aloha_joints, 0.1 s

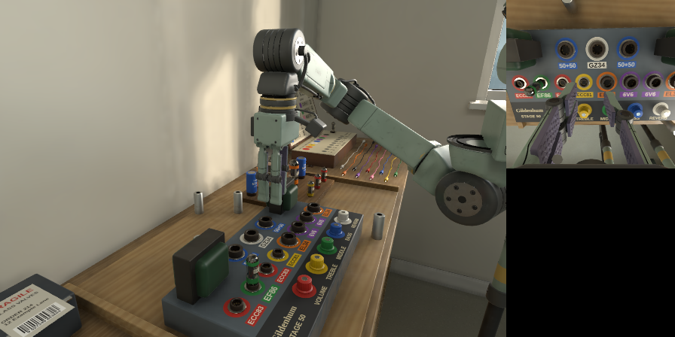R joints 27 113 -64 107 -60 106 -89, 566 220 201, 1 0 -100, -2 -100 -1, 36. Torso joints 608. Base. Camera 339 728 432, 45 -83 -32, -88 -47 -1
[0.477, 1.966, -1.111, 1.867, -1.049, 1.849, -1.562, 0.30, 0.608, 0.000, 0.000, 0.000]

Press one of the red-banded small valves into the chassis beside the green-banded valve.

[0.629, 1.924, -1.065, 1.938, -1.043, 1.877, -1.624, 0.30, 0.608, 0.000, 0.000, 0.000]
